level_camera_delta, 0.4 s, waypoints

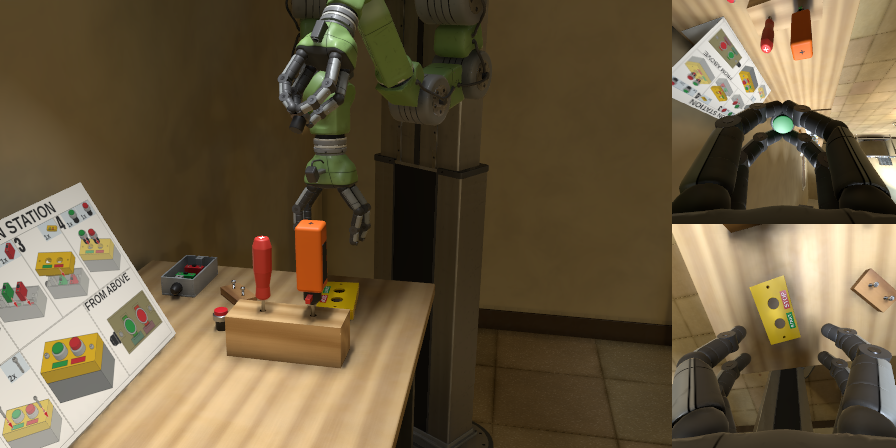R -9 443 1293, 1 99 -10, -92 5 38, 84, tips 18 -50 147, 18 50 147, -18 50 147, -18 -50 147. L -51 190 1123, -33 77 -55, 87 3 -49, 0, tips 19 4 146, 18 -9 146, -18 -9 146, -18 6 146. Base. Camera 579, 0 31 95, 100 0 0

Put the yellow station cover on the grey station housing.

R512583480512468503500t500500500i500501500m500501500r500499500 L500500500500500500500t500493496i500511495m500512494r500487494 B500500500
